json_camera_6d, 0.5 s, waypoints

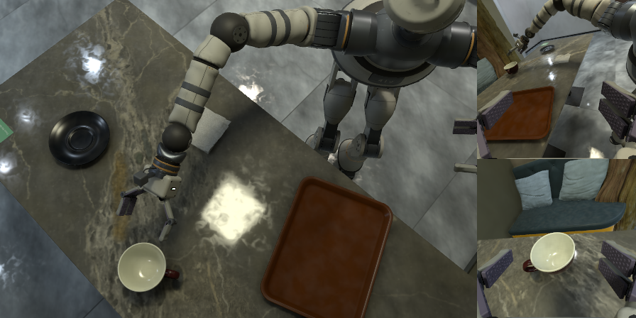R -230 163 993, -38 92 12, -80 -39 46, 120. L 499 -31 964, -92 -7 38, 30 -74 60, 120. Camera 1136, 0 -38 -92
{"right": {"position": [-0.230, 0.163, 0.993], "rotation": [-0.465, -0.075, -0.882, -0.800, -0.390, 0.455], "gripper": 0.120}, "left": {"position": [0.499, -0.031, 0.964], "rotation": [-0.234, -0.671, -0.703, 0.303, -0.738, 0.603], "gripper": 0.120}}

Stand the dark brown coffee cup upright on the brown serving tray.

{"right": {"position": [-0.281, 0.214, 1.014], "rotation": [-0.397, -0.114, -0.911, -0.742, -0.545, 0.391], "gripper": 0.045}, "left": {"position": [0.499, -0.030, 0.965], "rotation": [-0.234, -0.671, -0.703, 0.304, -0.738, 0.603], "gripper": 0.120}}
